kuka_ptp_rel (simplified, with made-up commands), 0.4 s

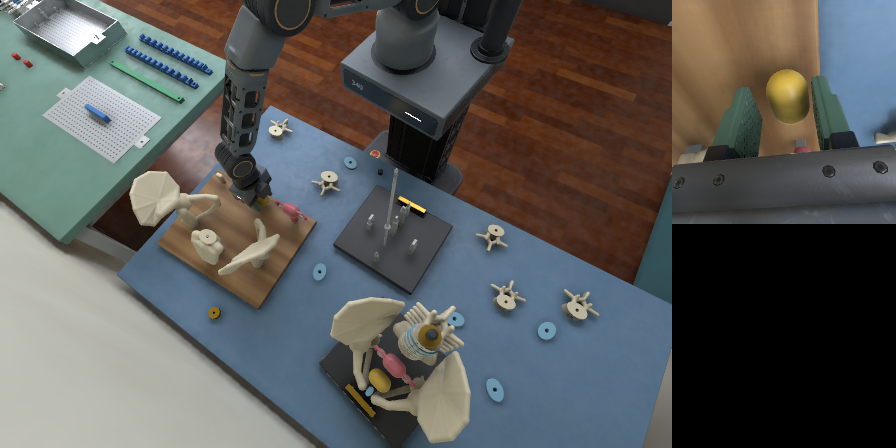R joints 13 65 87 0 29 -113, 534 -112 60, -1 0 -100, -99 -17 1, 44. Torso joints 582. Base. Camera 696 382 868, -26 -31 -91, -65 76 -7

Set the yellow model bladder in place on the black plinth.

PTP_REL {A1 0.01, A2 1.29, A3 -0.49, A4 0.00, A5 -0.80, A6 -0.01}
GRIP(4.4)
